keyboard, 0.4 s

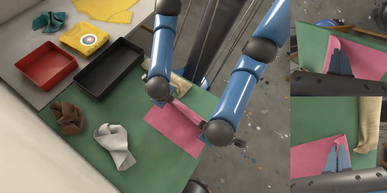R 97 660 341, 24 92 31, 55 -39 73, 6. L 260 656 196, 23 92 32, -55 39 -74, 3. Base. Camera 1503, 1 88 47, 100 -1 0

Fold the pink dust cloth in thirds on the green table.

R> a5 f10 s6 i3 l3 x1 L> a6 f16 s9 i3 l3
